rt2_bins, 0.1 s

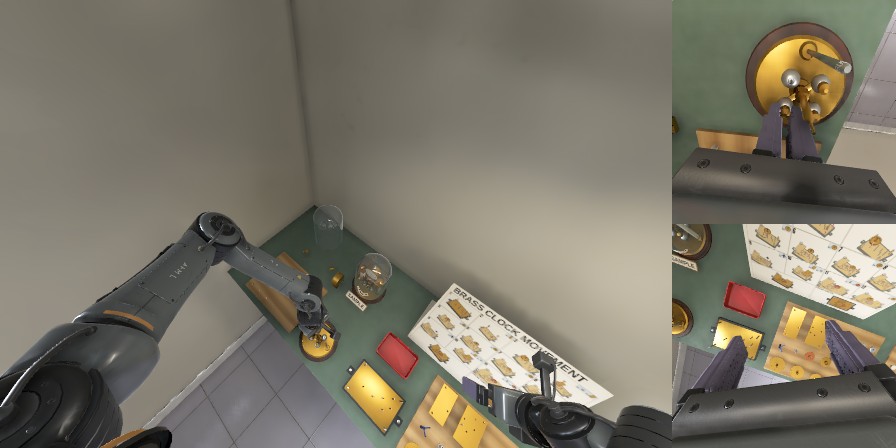R 404 -248 347, 24 9 -97, 35 -94 0, 94. L 335 199 65, 1 -1 -100, -98 21 -1, 12. Base. Camera 221 40 966, 49 32 -81, 55 -84 0

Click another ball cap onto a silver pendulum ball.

0 128 128 128 128 128 128 0 128 128 128 128 128 128 185 128 128 128
